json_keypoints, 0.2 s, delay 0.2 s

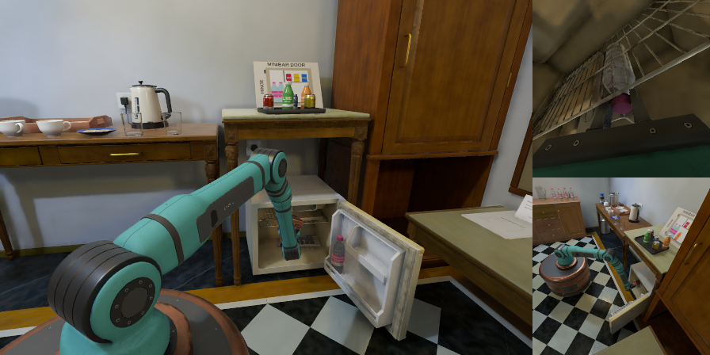R 1058 221 300, 76 57 32, -66 66 38, 29. Base. Camera -82 -449 967, 77 55 -31, 58 -81 0
{"arm": {"points": [967.6, 152.1, 261.9, 1074.4, 204.7, 290.9, 1042.0, 237.1, 309.5]}, "base": [0.0, 0.0, 0.000]}

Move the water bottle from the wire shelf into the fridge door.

{"arm": {"points": [949.7, 135.2, 268.5, 1055.5, 188.8, 297.2, 1027.3, 217.1, 315.1]}, "base": [0.0, -0.1, 0.000]}
